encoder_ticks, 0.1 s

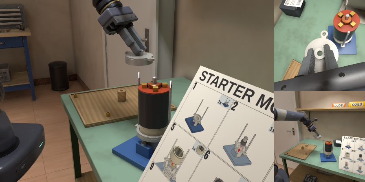R joints -16 6 89 -28 56 -131, 519 42 255, 59 -24 -77, -38 -92 -1, 22. Torso joints 423. Camera 577 -656 394, -9 93 -35, 100 9 -1
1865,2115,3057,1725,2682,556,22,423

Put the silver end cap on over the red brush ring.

1964,2124,3030,1787,2651,426,0,423
